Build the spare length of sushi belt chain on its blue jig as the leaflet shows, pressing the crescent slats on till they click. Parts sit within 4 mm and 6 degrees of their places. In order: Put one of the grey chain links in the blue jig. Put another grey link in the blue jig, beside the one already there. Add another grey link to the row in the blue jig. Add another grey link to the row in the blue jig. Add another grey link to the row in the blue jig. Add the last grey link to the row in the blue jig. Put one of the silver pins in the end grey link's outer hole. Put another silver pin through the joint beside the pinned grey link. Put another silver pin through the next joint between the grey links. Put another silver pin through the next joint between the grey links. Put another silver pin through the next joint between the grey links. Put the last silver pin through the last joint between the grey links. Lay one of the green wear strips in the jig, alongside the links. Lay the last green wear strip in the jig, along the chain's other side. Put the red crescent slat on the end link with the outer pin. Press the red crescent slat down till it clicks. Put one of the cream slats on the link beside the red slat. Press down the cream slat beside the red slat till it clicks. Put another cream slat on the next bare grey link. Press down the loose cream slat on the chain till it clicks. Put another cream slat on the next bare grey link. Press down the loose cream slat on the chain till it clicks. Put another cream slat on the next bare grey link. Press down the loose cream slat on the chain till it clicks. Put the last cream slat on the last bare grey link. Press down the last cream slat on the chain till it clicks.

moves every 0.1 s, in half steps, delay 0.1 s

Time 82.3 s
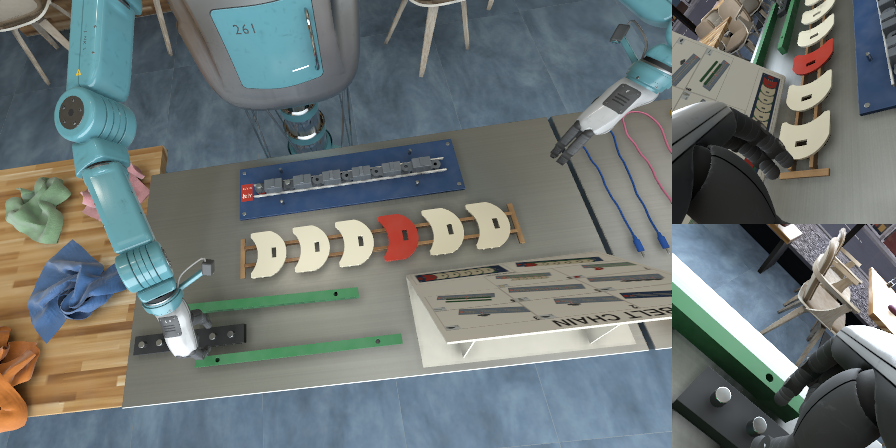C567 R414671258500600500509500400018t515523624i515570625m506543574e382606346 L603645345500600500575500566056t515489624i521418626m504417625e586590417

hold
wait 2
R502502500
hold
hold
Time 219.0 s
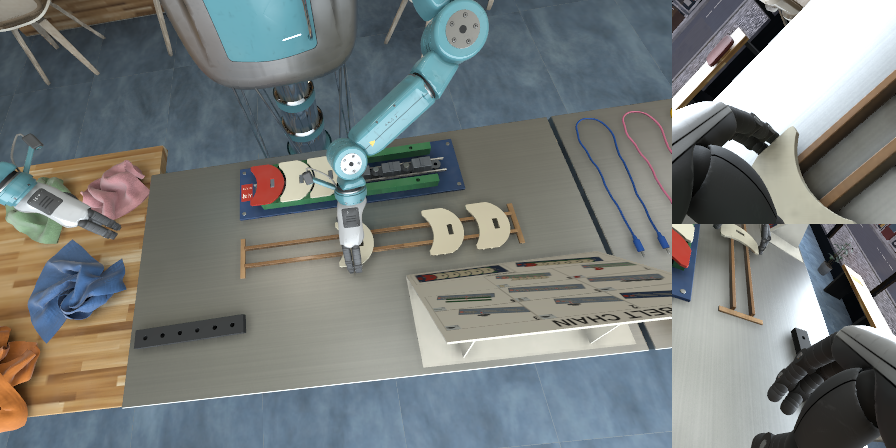C567 R363645313500600500586500449027t515526624i523568625m506568625e324568385 L490680309500600500491500600096t516517620i521388621m504390623e541605377

Li500503502m500505502
Lt500499500i500503501m500501500
Lt500495501i500506502m500501500
Lt500490502i500508502m500502500
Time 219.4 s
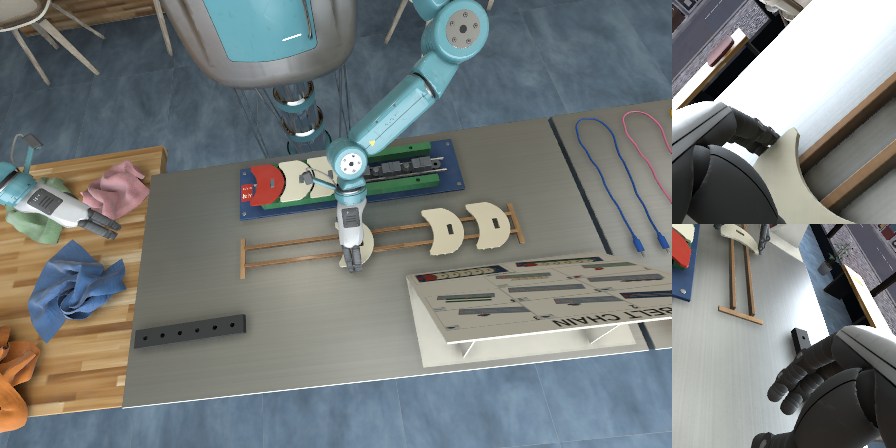C567 R363645313500600500586500449027t515526624i523568625m506568625e324568385 L490680309500600500491500600096t515517620i521391623m504393625e541605377

Lt500489503m500503500
Lt500492502i500508502m500504500
Lt499493502i499509503m500505501
L500498500
L500492500
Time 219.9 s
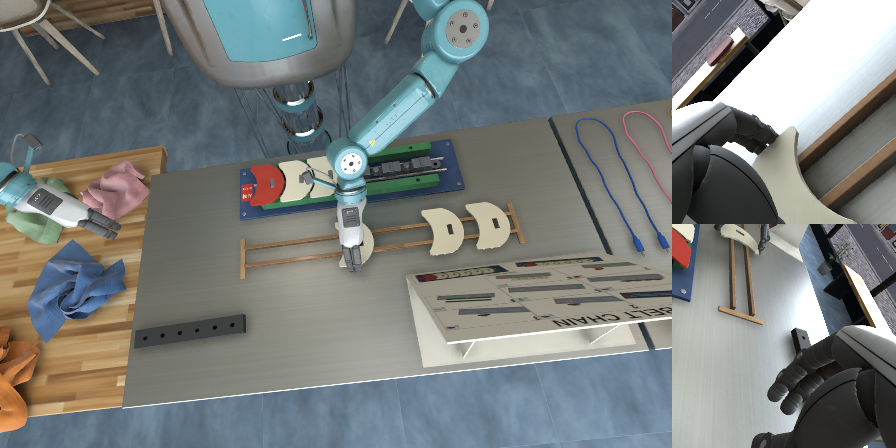C567 R363645313500600500586500449027t515526624i523568625m506568625e324568385 L490680309500600500491500600096t516515621i521391622m504393625e541605377

L500478500
L500456502e517478494
L500442518e530472497
L502436540
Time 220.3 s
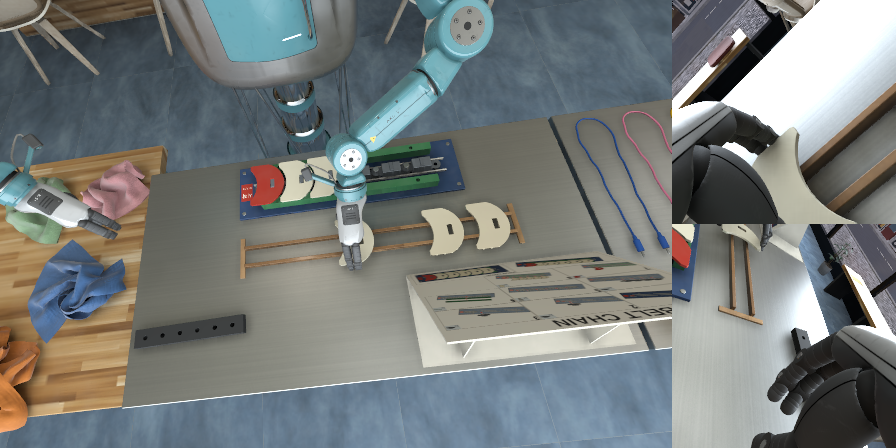C567 R363645313500600500586500449027t515526624i523568625m506568625e324568385 L490673310500600499491501600096t515515622i521391622m504393625e545602377

L504448567
L504470589
L504490603e541506538
L504498607e534508539
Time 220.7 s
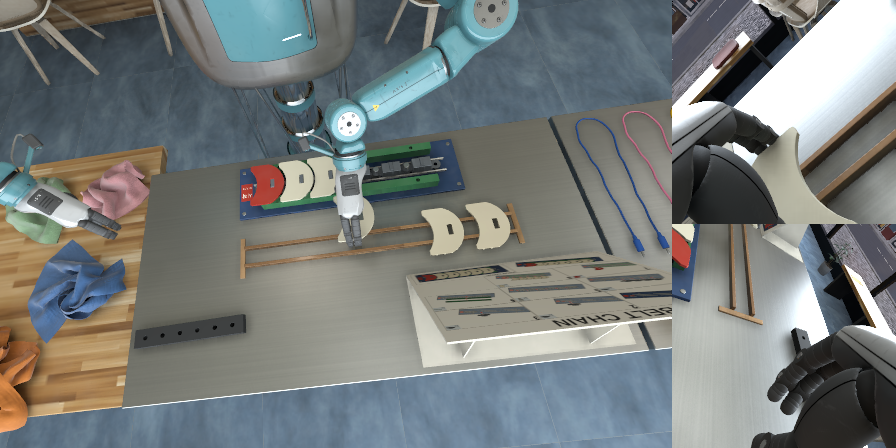C567 R363645313500600500586500449027t515526624i523568625m506568625e324568385 L491664325500600499491501600096t515515622i521391622m504392625e554601383

L504504607e530512541
L504508607e524514542
L503518591
L502532564
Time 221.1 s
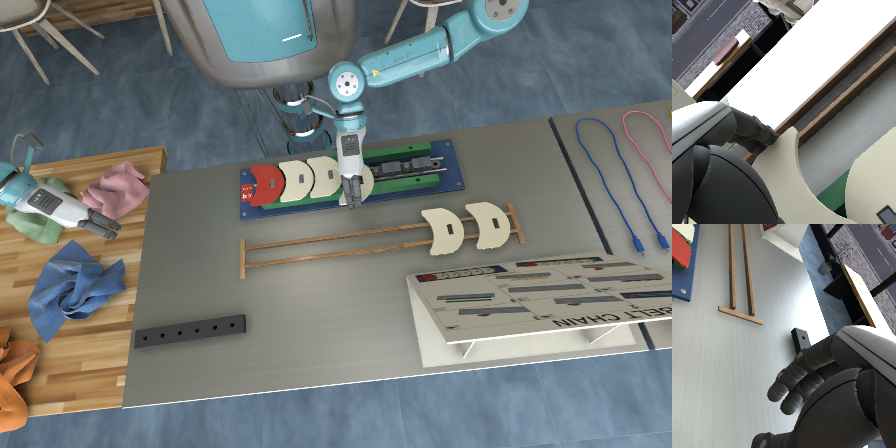C567 R363645313500600500586500449027t515526624i523568625m506568625e324568385 L492665347500600499491501600096t515515622i521390622m504392625e560604392

L500534538
L501520514
hold
L500500500
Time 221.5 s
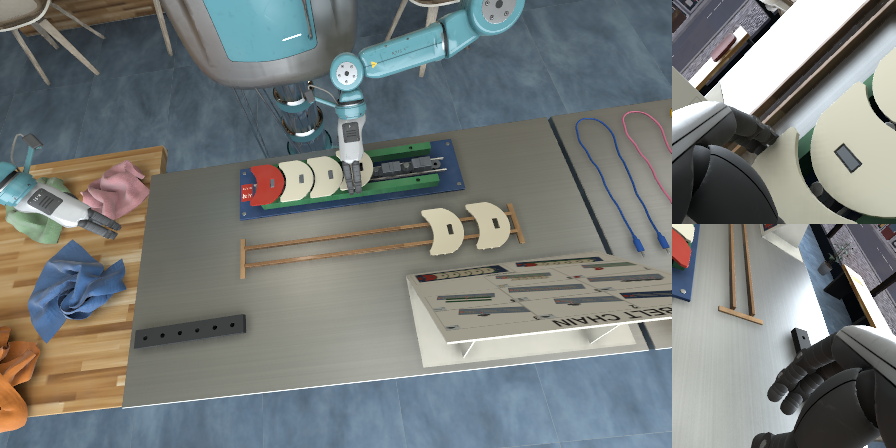C567 R363645313500600500586500449027t515526624i523568625m506568625e324568385 L492670353500600499491500600096t515515622i521390622m504392625e560606395

hold
hold
L500504500502500502500
L500508500502502504500
L502512500502502504500
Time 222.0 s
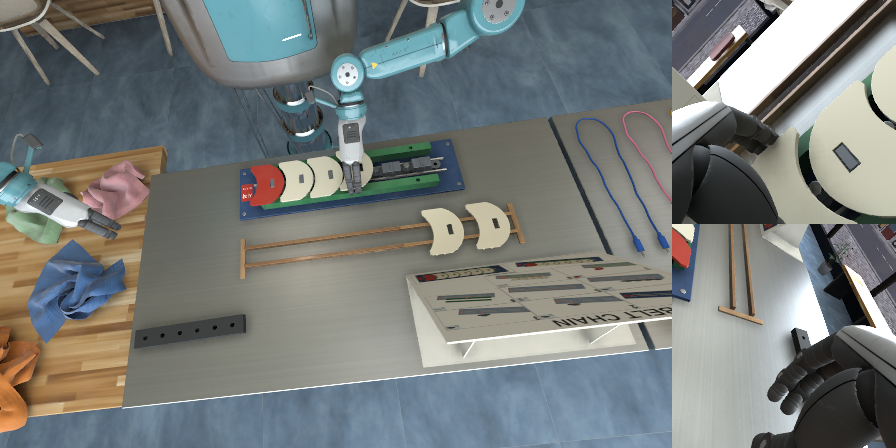C567 R363645313500600500586500449027t515526624i523568625m506568625e324568385 L492671354498600500491499600096t515515622i521390622m504392625e560606395

L502512500
L500512500
L498510500t499494501i501509503
L500508502
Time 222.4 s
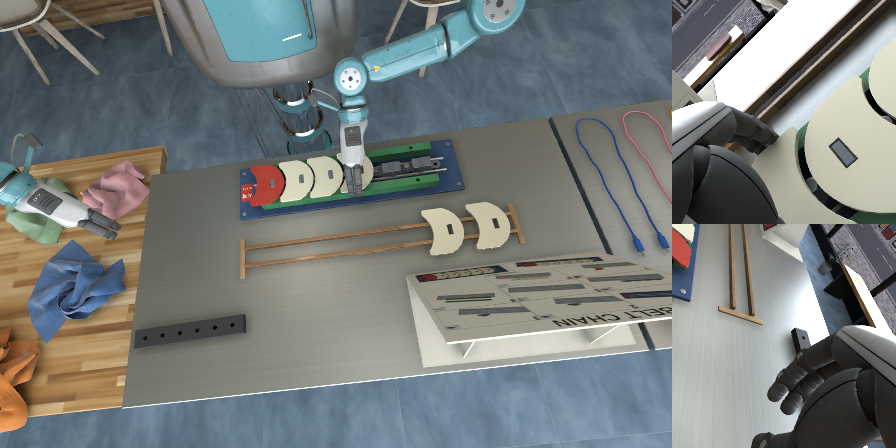C567 R363645313500600500586500449027t515526624i523568625m506568625e324568385 L492673353498600501492499600096t515514622i521390622m504392625e560606396

hold
hold
L500502500
hold
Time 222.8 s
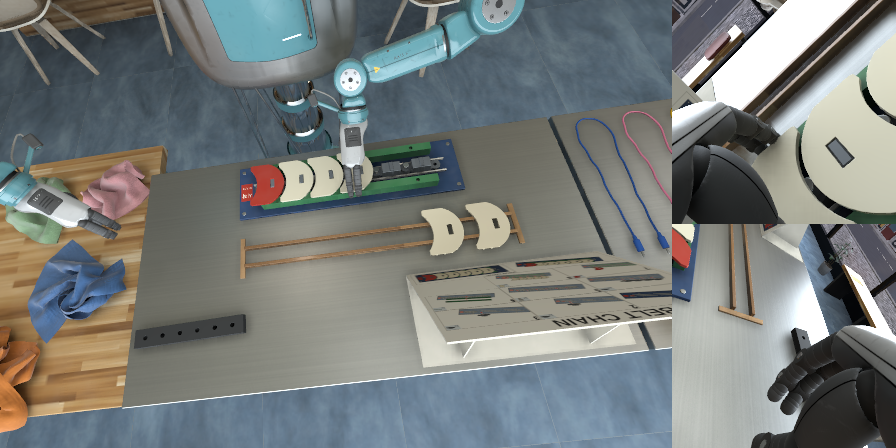C567 R363645313500600500586500449027t515526624i523568625m506568625e324568385 L492674353497600501492499600096t515514622i522390622m504392625e560606396

Lt499495501i499508503
Lt500498500i500503501m500502500
Lt500501500i500500499m500499500
Lt500501499i500499499m500499499
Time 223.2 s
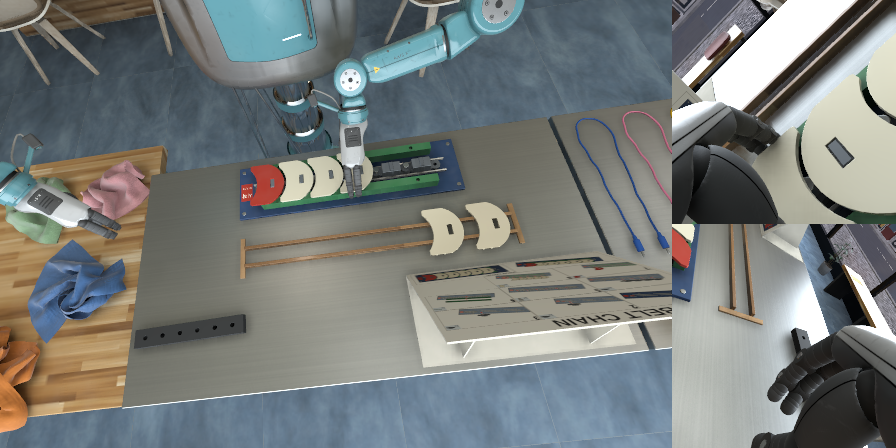C567 R363645313500600500586500449027t515526624i523568625m506568625e324568385 L492674353497600501492499600096t515516621i522390622m504391624e560606396

Lt500501499i500498499m500498499
Lt500502499i500497499m500498499
Lt500504498i500496498m500496498
Li500498498m500495497
